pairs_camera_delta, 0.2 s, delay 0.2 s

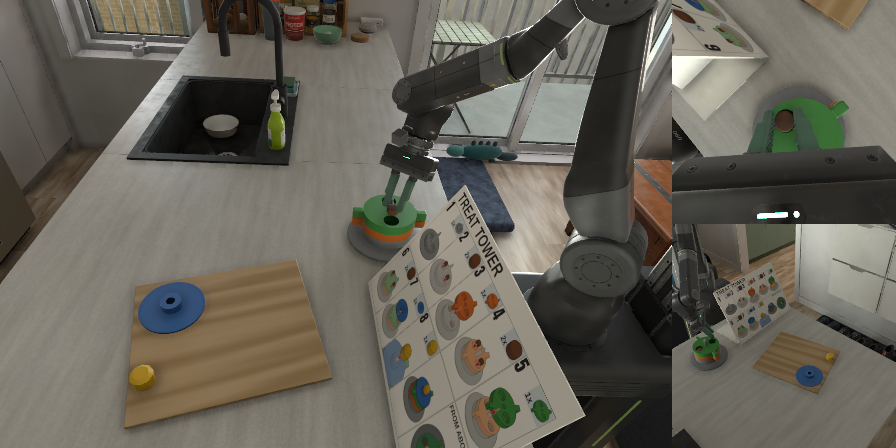R 127 -44 933, -30 91 29, -82 -40 41, 23. Base. Camera 697, 5 -76 -65

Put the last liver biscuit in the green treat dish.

position x=-2 y=+25 z=+23 rotation rx=+0.1 ry=+0.0 rz=+0.0 grip=-5
